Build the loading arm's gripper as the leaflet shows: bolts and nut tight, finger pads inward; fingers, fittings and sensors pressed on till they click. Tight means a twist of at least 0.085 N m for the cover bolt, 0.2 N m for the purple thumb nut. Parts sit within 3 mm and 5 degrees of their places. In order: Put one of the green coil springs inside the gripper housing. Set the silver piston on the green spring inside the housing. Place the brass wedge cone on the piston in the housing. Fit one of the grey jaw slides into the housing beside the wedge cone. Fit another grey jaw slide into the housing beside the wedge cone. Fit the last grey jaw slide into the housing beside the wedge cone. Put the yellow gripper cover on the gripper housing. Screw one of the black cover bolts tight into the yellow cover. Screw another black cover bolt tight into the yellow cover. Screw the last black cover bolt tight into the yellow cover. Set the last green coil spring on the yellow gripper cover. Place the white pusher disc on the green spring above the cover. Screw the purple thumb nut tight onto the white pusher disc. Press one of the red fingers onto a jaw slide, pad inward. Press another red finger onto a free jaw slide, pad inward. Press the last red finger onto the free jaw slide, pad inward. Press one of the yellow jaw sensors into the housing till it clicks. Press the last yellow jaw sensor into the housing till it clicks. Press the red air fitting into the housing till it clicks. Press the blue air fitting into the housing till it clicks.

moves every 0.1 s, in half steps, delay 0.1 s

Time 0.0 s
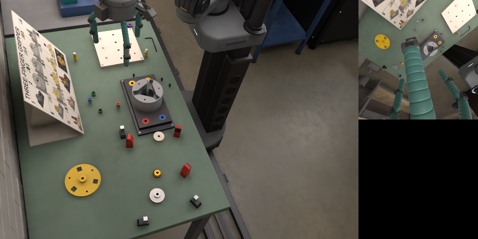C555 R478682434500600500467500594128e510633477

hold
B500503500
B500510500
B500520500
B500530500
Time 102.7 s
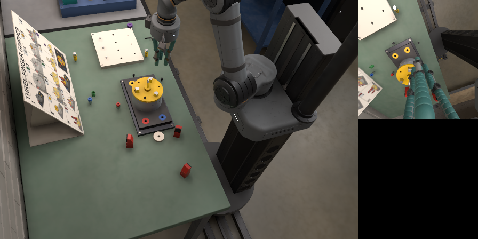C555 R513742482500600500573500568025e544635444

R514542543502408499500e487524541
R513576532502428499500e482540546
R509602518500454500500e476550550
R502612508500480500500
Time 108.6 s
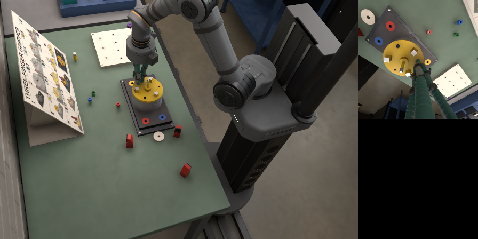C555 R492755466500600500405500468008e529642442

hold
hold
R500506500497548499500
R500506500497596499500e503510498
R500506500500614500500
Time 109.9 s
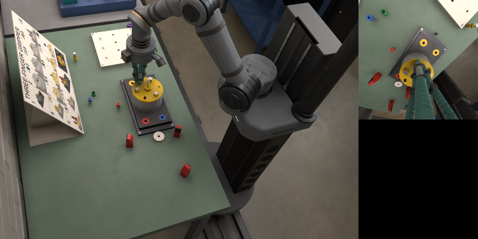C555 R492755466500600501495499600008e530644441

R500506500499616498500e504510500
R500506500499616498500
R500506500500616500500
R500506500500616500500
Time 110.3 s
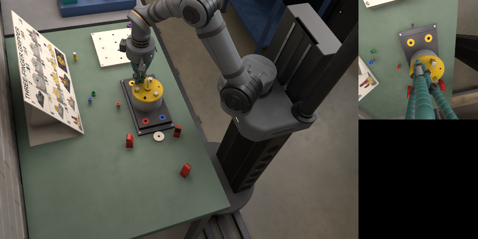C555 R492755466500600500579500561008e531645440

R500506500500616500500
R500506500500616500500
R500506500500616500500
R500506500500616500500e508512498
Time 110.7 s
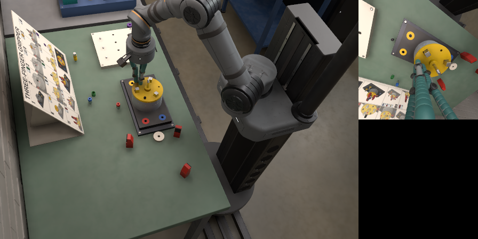C555 R492755466500600500600500490008e531645440

R500506500500616500500
R500506500500614500500
R500506500500616500500
R500506500500616500500
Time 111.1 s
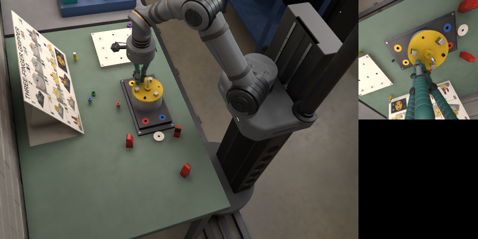C555 R492755466500600500558500418008e532647440

R500506500500616500500
R500506500499616498500
R500506500497608499515
R500506500498568501508
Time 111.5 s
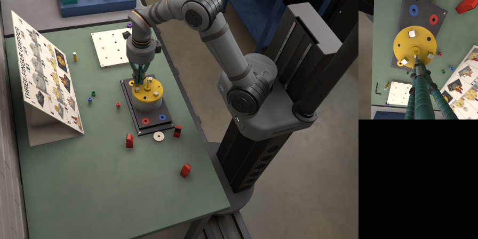C555 R492755466500600500466500406008e533647440

hold
hold
R500500500500492500500
R500500500502450499500
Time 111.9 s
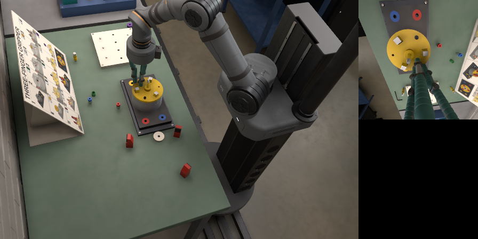C555 R492755466499600500447500415017e533647440

R500498500502406499500
R500498500500384500500e498500501
R500500500500380500500
R500500500500380500500
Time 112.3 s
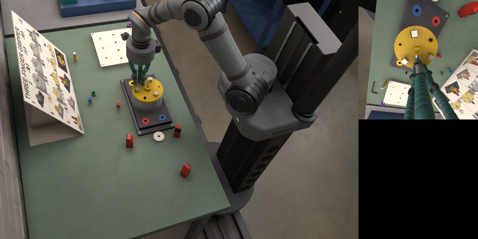C555 R492755466500600500503500400017e532647440

R500498500500380500500
R500500500500380500500
R500500500500380500500
R500500500500380500500e503502501
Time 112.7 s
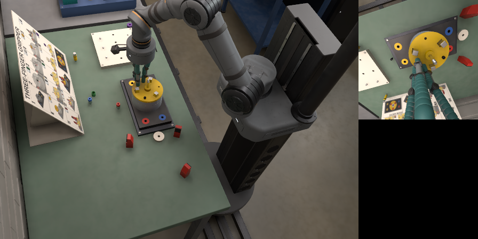C555 R492755466500600500586500449017e532646440

R500500500500380500500
R500500500500380500500
R500500500500380500500
R498500501500382500500
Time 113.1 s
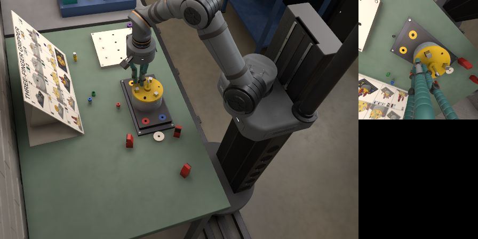C555 R493755466500600500597500525017e531646440

R501500502500380500500
R500498500500380500500
R500498500500380500500
R500500500500380500500e500498500
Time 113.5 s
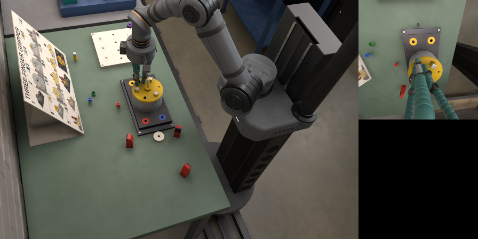C555 R492755466500600500530500595017e531644441

R500500500500382500500
R502500499500380500500
R500500500500380500500
R498500501500380500500
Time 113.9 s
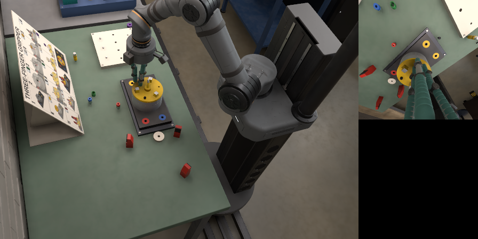C555 R493755466500600500455500589017e530644441

R500498500500380500500e501502497
R500498500500380500500
R502500499500388500500
R498500501501428502500
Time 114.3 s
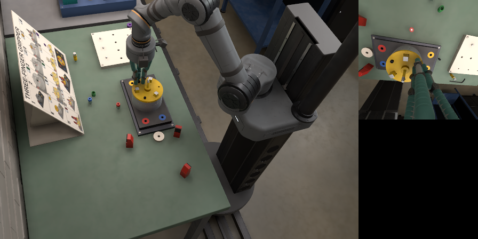C555 R492755466500600499402500520017e530643441

hold
hold
R503500501502500499500
hold
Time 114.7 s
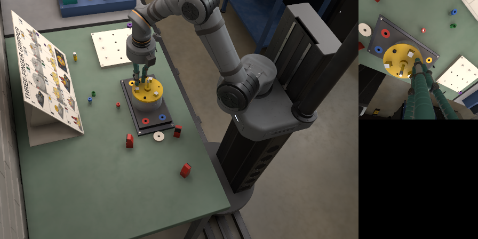C555 R492754466499600500401499489017e530643441

hold
R499500498500500500483
hold
R500500500
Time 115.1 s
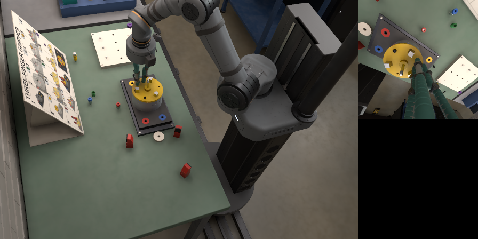C555 R492755466500600500401500488012e530643441

hold
hold
hold
R500500500500510500500
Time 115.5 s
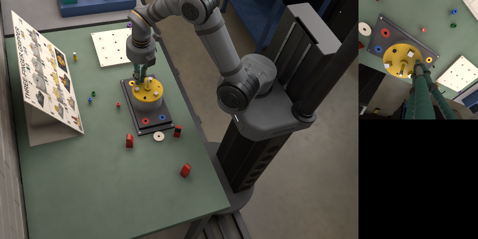C555 R492755466500600500401500488008e530643441

R500500500498550501500
R500500500498594501500
R500500500500616500500
R500500500499620498500
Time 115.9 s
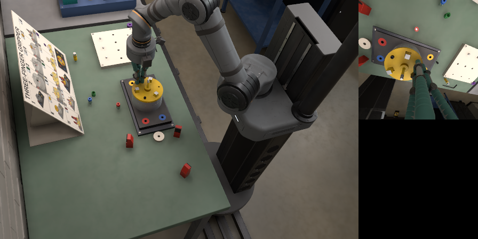C555 R492755466499600500403499524007e530643441

R500500500498620501500
R500500500498620501500
R500500500500620500500
R500500500500622500500
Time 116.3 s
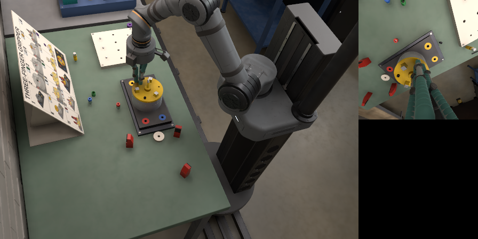C555 R492755466500600500458500591007e530644441

R500500500498620501500
R500500500498618501500
R500500500500620500500e508510498
R500500500500620500500
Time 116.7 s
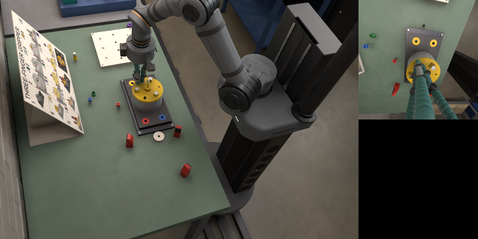C555 R492755466500600500545500589007e531644441

R500500500500620500500
R500500500500620500500
R500500500500618500500
R500500500500620500500
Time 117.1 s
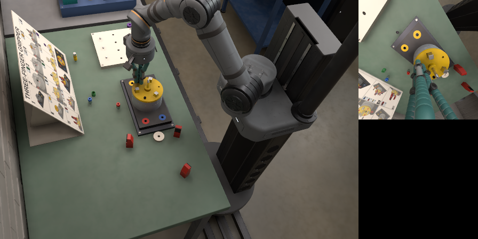C555 R492755466500600500600500509007e531646440

R500500500500620500500
R500500500500618500500
R500500500500618500500e508510498
R500500500500620500500
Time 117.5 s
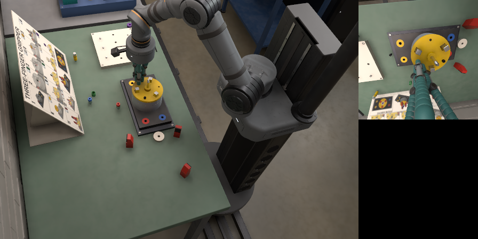C555 R492755466500600500570500428007e532647440

R502500499501620502500
R500500500500620500500
R500500500499622498500
R500500500499612498515
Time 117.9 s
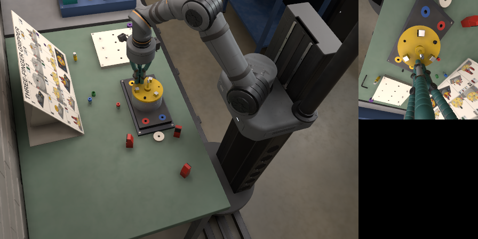C555 R492755466499600500498500400007e533647440

R500500500500570500509
R500500500500526500500
hold
R500502500500492500500
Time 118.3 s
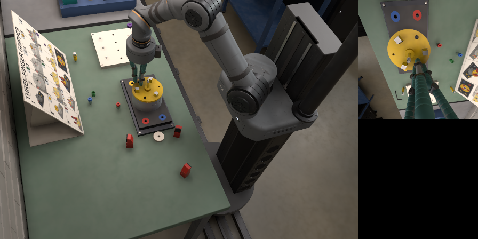C555 R492755466500600500447500415016e533647440

R500500500500450500500
R500500500500404500500
R500500500500384500500
R500500500500382500500e502502499
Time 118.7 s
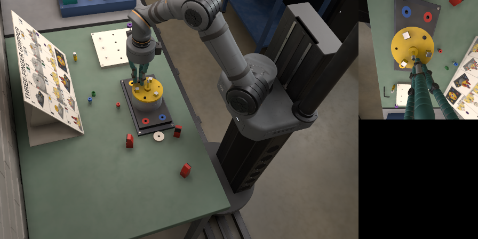C555 R492755466500600500481500402016e532647440

R500500500500380500500
R502500499500380500500
R500500500501380502500
R498500501500382500500
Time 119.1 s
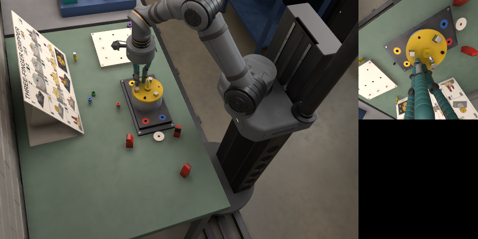C555 R493755466500600500565500424016e532647440

R500500500500380500500
R500500500500380500500
R500500500500380500500
R500500500500382500500e498500501
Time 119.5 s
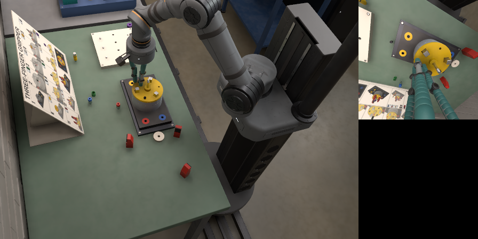C555 R492755466500600500600500503016e531645440

R500500500500380500500
R502500499500382500500
R500500500500380500500
R500500500500382500500
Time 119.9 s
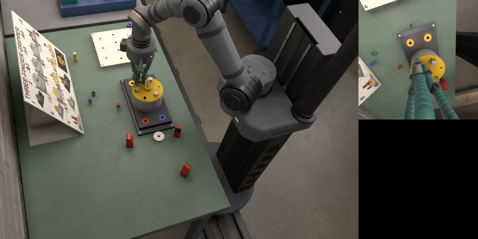C555 R492755466500600500560500580016e531645440

R500500500500380500500
R500500500500380500500e497500499
R500500500502380499500
R500500500500380500500
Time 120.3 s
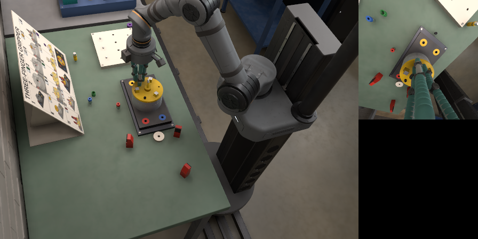C555 R492755466500600500475500597016e531644441

R500500500500380500500
R500500500500380500500
R500500500502380499500
R500500500502388499500e499500498
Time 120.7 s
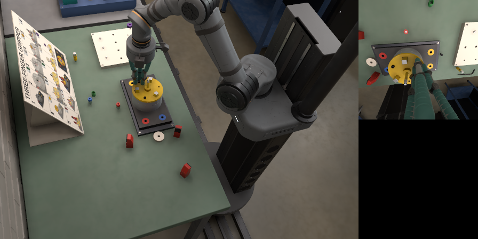C555 R492755466500600500409500541016e530643441

R500500500500430500500
R500500500
hold
R498500501500500500500
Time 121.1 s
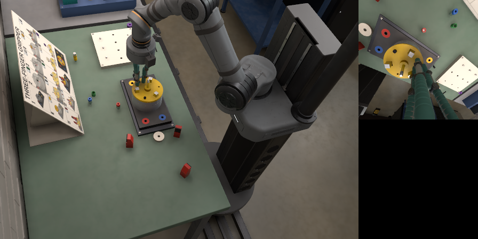C555 R493755466500600500401500489016e530643441

hold
hold
R500500500500500500483
hold
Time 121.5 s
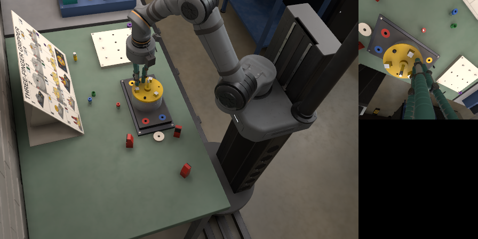C555 R492755466500600500401500488016e530643441

hold
R500500500
hold
hold
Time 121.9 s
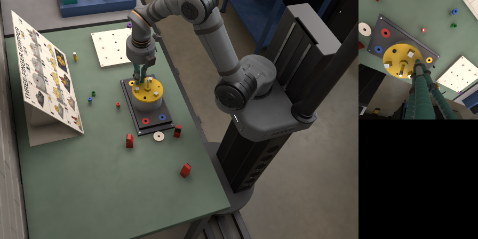C555 R492755466500600500401500488009e530643442

R500500500500508500500
R500500500500550500500
R500500500500596500500
R500500500500616500500
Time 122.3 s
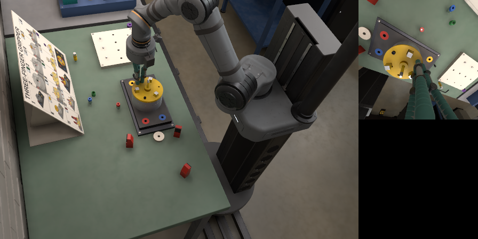C555 R492755466500600500401500514007e530643441

R500500500498620501500
R500500500498620501500
R500500500500620500500
R500500500500620500500
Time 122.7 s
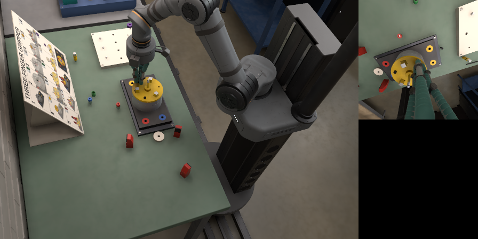C555 R492755466500600500439500579007e530643441

R500500500498620501500
R500500500498620501500
R500500500498620501500
R500500500500618500500
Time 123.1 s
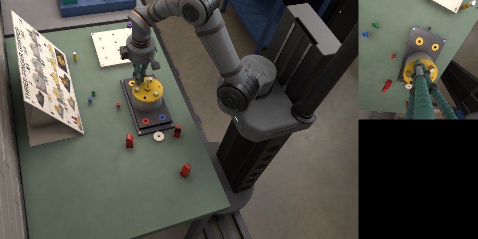C555 R492755466500600500525500597007e530644441

R500500500500618500500
R500500500500620500500
R500500500500620500500
R500500500500618500500
